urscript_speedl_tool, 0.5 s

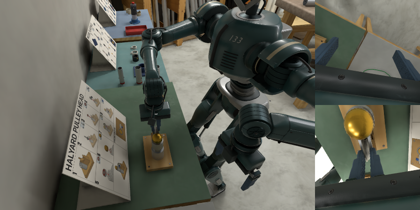R -19 613 507, 1 100 1, -99 1 -14, 11. L 208 535 287, 0 100 0, 39 0 -92, 110. Base. Camera 746, -1 69 72, 100 2 0

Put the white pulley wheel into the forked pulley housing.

speedl(in_tool([0.009, 0.001, 0.000, 0.00, 0.00, 0.00]), a=5) # right
rq_move(255) # right
speedl(in_tool([0.000, 0.000, 0.000, 0.00, 0.00, 0.00]), a=5) # left
rq_move(0) # left
set_base([0.000, 0.000, 0.000])
